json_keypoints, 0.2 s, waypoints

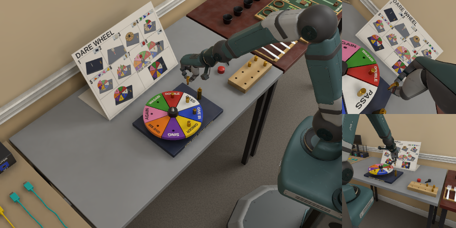R 590 -86 137, 8 -2 -100, 98 -18 8, 2, tips 15 34 124, 16 57 125, 7 45 63. Base. Camera 158 861 1224, 29 -55 -78, -88 -47 -1
{"arm": {"points": [580.6, -83.1, 256.5, 579.6, -83.6, 136.0, 601.3, -87.5, 137.9], "thumb": [15.0, 33.5, 124.0], "index": [16.0, 56.7, 125.1], "middle": [6.6, 44.8, 62.9]}, "base": [0.0, 0.0, 0.000]}

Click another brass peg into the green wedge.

{"arm": {"points": [613.7, -27.9, 263.7, 614.4, -28.1, 143.3, 634.8, -29.6, 145.2], "thumb": [17.1, 47.9, 119.9], "index": [18.4, 42.7, 119.9], "middle": [6.6, 44.9, 62.8]}}
